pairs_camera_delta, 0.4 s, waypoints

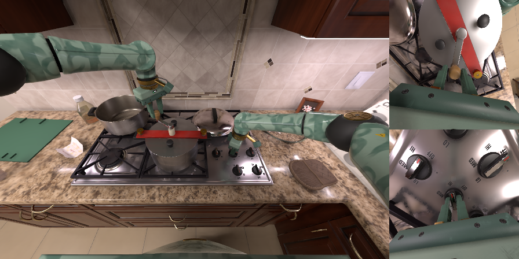R 203 114 680, -1 71 71, -51 60 -61, 13. L -158 -70 542, 0 71 71, -65 54 -54, 31. Base. Head 0 45. Camera 596, 0 -71 -71

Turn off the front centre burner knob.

R: position x=+3 y=-1 z=+1 rotation rx=+0.0 ry=+0.2 rz=+0.0 grip=-13 | L: position x=+30 y=-15 z=+15 rotation rx=-0.1 ry=+18.2 rz=+18.0 | base forward=+0 left=+0 turn_left=+0.0
